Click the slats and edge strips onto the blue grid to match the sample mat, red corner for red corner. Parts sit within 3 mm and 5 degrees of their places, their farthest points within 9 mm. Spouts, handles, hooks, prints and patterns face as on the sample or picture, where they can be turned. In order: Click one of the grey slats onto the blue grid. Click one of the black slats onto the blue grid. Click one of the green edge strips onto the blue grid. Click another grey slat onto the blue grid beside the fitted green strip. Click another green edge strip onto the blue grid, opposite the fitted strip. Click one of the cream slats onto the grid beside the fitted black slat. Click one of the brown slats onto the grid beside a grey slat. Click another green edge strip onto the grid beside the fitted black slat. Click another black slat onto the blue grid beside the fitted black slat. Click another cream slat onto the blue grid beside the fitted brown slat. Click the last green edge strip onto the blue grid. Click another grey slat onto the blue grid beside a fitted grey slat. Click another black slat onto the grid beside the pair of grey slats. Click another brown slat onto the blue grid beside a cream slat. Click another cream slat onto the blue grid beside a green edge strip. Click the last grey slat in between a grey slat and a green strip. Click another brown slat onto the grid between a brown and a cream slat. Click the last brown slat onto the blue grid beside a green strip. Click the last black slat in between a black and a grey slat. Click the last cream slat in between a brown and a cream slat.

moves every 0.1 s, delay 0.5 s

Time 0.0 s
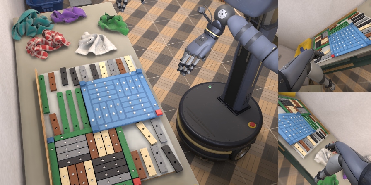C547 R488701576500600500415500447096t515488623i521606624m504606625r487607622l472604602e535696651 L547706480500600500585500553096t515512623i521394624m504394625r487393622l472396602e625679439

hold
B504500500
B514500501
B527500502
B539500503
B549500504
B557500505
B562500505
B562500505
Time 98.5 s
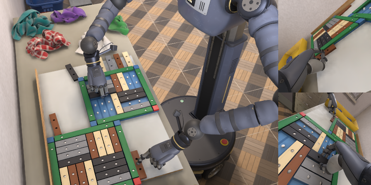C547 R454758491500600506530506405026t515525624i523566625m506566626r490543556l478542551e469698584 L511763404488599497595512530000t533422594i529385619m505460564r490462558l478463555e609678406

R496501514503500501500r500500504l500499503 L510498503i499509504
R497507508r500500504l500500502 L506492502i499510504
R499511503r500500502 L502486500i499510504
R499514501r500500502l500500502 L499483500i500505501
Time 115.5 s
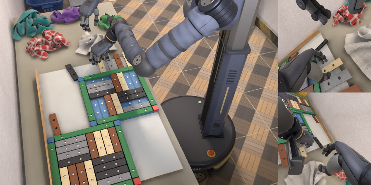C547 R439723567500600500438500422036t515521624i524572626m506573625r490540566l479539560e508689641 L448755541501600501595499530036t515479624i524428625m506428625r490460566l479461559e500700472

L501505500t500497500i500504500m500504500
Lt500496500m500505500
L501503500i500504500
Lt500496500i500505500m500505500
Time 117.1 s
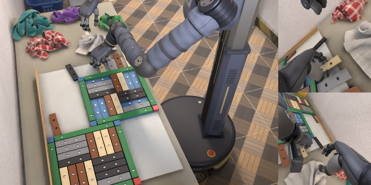C547 R439723567500600500438500422036t515521624i524572626m506573625r490540566l479539560e508689641 L448758540502600501595498530022t516471624i524434625m506435625r490460563l479461556e501701472

R508512490500508500500 L502496449500500501500t500483495i499507498m499509496l500499498e514492456
R514520485500512500500 L502500448499499501500t500486496i499506499m500508497e516491457
R517526481501514500500 L501500448499499502500t500487496m500507497r500499499e518489458
R520532478501515499500 L501501448m500508497l500499499e520488459
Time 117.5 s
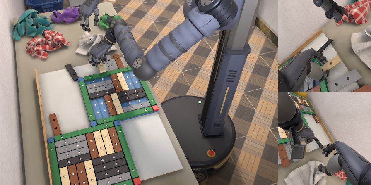C547 R439723567500600500438500422036t515521624i524572626m506573625r490540566l479539560e508689641 L447751530501600500595499530022t516471624i524434625m506435625r490460560l479460554e501698459

R521533476500515500500 L501500448499500501500t500485496m499509497r500499499e522486461
R522534475500515500500 L502502448499500501500t501483495i499508498m500510496r499499499e523485464
R522534476501515500500 L502504449500500501500t501481494m500511495r499499499l500499500e524484467
R520531478501515500500 L501508454500500501500i499508497r499499499e523487473
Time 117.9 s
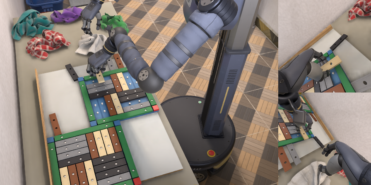C547 R443730562500600500427500431036t515521624i524572626m506573625r490540566l479539560e511695639 L448749508499600499595501531023t516472624i524434625m506435625r490459557l479460552e508694440

R516526481500515500500 L501511461500499502500m499511496e519490480
R512520486500512500500 L501512471r500499500
R508513492500509500500 L501509481499500501500t502478493i499509498m499512496
R503506496500505500500 L500504491t502476492i499510497m499513495
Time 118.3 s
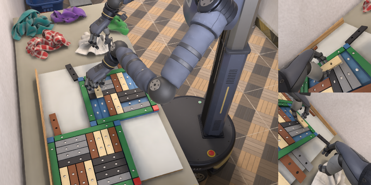C547 R453746550501600501412501452036t515521624i524572626m506573625r490540566l479539560e518707629 L448750483497600499595504531023t515472624i524434625m507435625r490458556l478459551e518688424

R501502499
Lt502477492
Lt502478493m500512495
R500501501 L500501500t501480494i499508498
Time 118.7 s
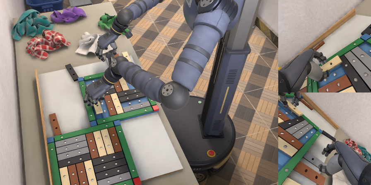C547 R458755544501600500406501467036t515521624i524572626m506573625r490540566l479539560e523714621 L448754470495600499595505532022t515472624i524434625m506435625r490457556l478458551e524685418

R500506501 L500503501499501499500m500511496
R500511502 L501505501t501481494
R500513501500499499500 L501506501499501499500t501482495i499507498m499510496
R500511501 L500506501t501487497i499505499m500508497
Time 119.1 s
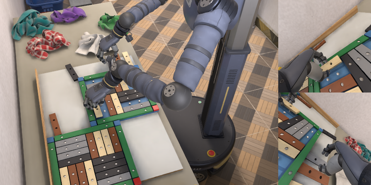C547 R459756544501600500405501470036t515521624i524572626m506573625r490540566l479539560e523714620 L448755469495600498595506531022t515472624i524434625m506435625r490457556l478458551e524685418

R500508500 L500505500t500495499i500502500m500503499
R500505500t500503500i500495500m500496500 L500504500t500501500i500499500m500499500
Rt500504500m500495500 Lt500501500i500497500m500498500
R500503500i500494500m500495500 L500503500501500499500t500502500i500496500m500496500
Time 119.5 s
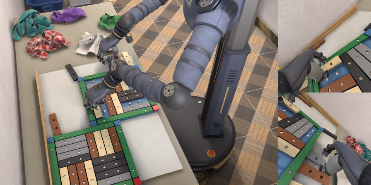C547 R458759544502600500405502470036t515521624i524572626m506573625r490540566l479539560e524715620 L448756469496600497595505530022t515472624i524434625m506435625r490457556l478458551e524685418

Rt500504500i500494500m500495500 L500498500502500496500t500503499i500494500m500495500
Rt500502499i500497499m500499499 L502494500503500492500t500504500i500492501m500492501r500502503l501502503
Rt501512497i499493498m500495498r500500498l500500498 L507493502504500490500t500503500m500494500r500503504l500501503
Rt502523493i498487496m499490496r500500497l500500497 L513496504505500490500i500499500m500498500r500502506l500501504
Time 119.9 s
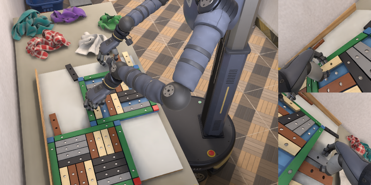C547 R458761544502600500405502469032t515523624i524570626m506570625r490540566l479539560e525715620 L448758469495600496595506530026t515475624i524434625m506434625r490457556l478458551e524686419

R503500501t503530489i498483495m499485494l501500497 L511502504504500493500i500501500l500501502
R503497501t503527490r500500497l501501497 L505507502l501502504
R501489500t503529489i498483495m500483493r500500497 L502511501r500500502
R499483499l500500498 L502517500r500500502l501501503
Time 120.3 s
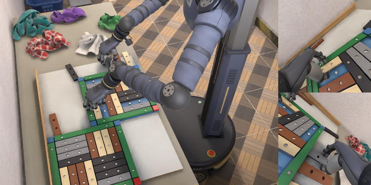C547 R458762544501600500405501469027t515526624i524568626m506567625r490540566l479539560e525715620 L449756469503600500595497530035t515478624i524428625m506428625r490458558l478459552e523684418

R497481497500495500500t503528489i498485495m499485494r500500497l500500498 L503521500r500500502
R496482494501490500500t502525491i499487496m499487495l500500498 L505525501r500500502l500500502
R494483491501485500500t502521493i499490497m499490496r500501497l500501498 L506524501i501495502m501495502r500500502
R493485488500483499500t501518494i499491497m500491497l500501498 L507521501i502493503m501493503
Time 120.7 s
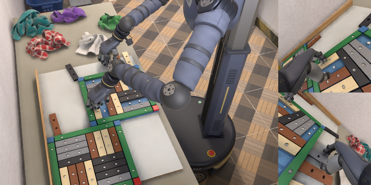C547 R459761544502600500405502469022t515529623i524566625m506565625r490540562l479539556e525715620 L453757471510599504595489530035t515479624i523429625m506428625r490460563l478461556e523684418

R493491486500482499500t501516495i499492497m499492497 L507508501i502491504m501491504e497497499
R493497486500482499500t501514496i499493498r499501498l500501499 L506494501i502490504m501490504
R493500486500482500500m500493497l500501499 L499487498500500497500i502492503m501492503
R494499486499481500500t501517495i499491498m500491497 L490483495i501496501m500496501
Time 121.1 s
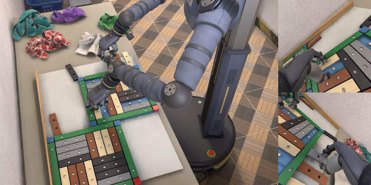C547 R459752543501600501408502460022t515528624i524565625m506565625r490540559l479540553e520712621 L452758471507600504595492530031t515479624i523433623m506433623r490460565l479461559e524685418

R495499486499481500500t502521494i498490497m500490496r500502499 L484485492499499502500i499503499m500503499
R495499486500482500500t502523493i498489497m499489496 L479490490499499503500i499505498
R495500486500482500500t502524492i498488496m499487495 L474496488499499504500m499504498
R494500486500482500500t502523492 L472499487499499504500
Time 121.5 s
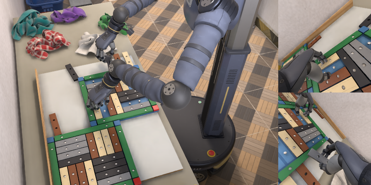C547 R456749537502600502423503437023t515528624i524565625m506565625r490541557l478541552e513708621 L453756471510599504595489530039t515479624i524425627m507425626r490460566l478461560e523682417

R495501486500482500500t502522493i499488497e483488490 L472500486498498504500m500501500
R496500486499481500500 L472499487498498504500
R495500487500481500500t502521493i499489497m500489496 L472499487498499504500
R495500486500482500500t501520494i499490497m500490496 L472500487499499504500
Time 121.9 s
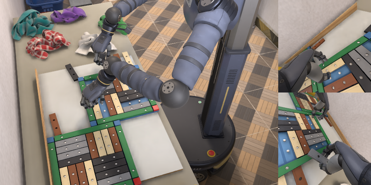C547 R454749531501600502443503418022t515528624i523565625m506565625r490543556l478542551e506704618 L445750467507600503595492531037t515479624i524427626m507426626r490460566l478461560e521681417

R495500486500482499500t501517495i499491498m500491497 L473501486499498504500e489499508
R495500486500482500500t501516496i499492498m499492497 L473501486498498504500e488498509
R495502486500481500500t501514496i499493498 L472500487498499504500
R495505487500481500500t501513497i499494498m500493497 L473502488499499504500
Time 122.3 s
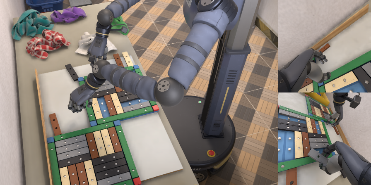C547 R451749524501600503472503404022t515528624i524565625m506565625r490543556l478542551e499699613 L431750461501600500594499533036t515479624i524428625m507427626r490460566l478461560e517681421

R496508488500482500500t501512497 L475507488499498504500
R497511489500483500500 L479512490498498504500
R497511492500485500500t501514497 L485511493498499504500
R498508495500488501500t501515496 L491508496
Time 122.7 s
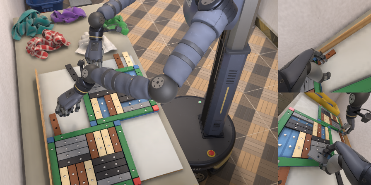C547 R449749519500600503495503400023t515527624i524565626m506565625r490543556l478542551e494695603 L420751455496600498593504535036t515479624i524428625m507428626r490460566l478461560e512681425

R500504498 L496504497
R501501500500498500500 L499501499
L500500501500500501500
hold
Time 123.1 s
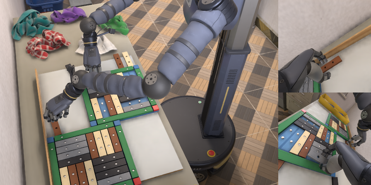C547 R447754514500600503524503403023t515527624i524565625m507565625r490543556l478542551e491693591 L409754451490599496592510537036t515479624i524428625m507428626r490460566l478461560e508684431

Rt501516495i499493498m499492497
R500500500 L500501500
R500502500499501500500 L501507500499499500500
R500504500t502518495i499492498m499491497 L501513500
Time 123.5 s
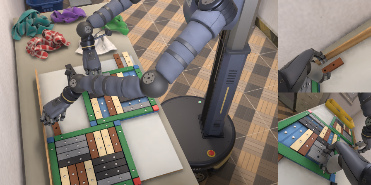C547 R447755513500600503530503405023t515527624i524565625m507565625r490543556l478542551e491692589 L408756450489599496592512537036t515479624i524428625m507428626r490460566l478461560e507684432

R500506500499501500500t502519494i499491497m499490496 L501513500
R500506500t501515496i499493498m500492497 L501509500500499500500
R500505500t500505499i500498499m500497499 L503505501
Rt500499500i500501500m500501500 L507503503
